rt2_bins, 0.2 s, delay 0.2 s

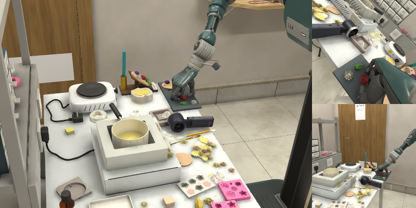R 407 -225 6, 0 1 -100, 94 33 0, 23, tips 17 20 107, 17 73 107, 6 44 74, -10 40 66, -21 39 60. Base. Camera 896 1092 831, -23 -82 -52, -97 26 2

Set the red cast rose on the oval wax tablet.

0 128 128 128 128 128 128 216 129 129 128 129 126 128 128 128 128 128 128 128 128 128 128 128 128 128
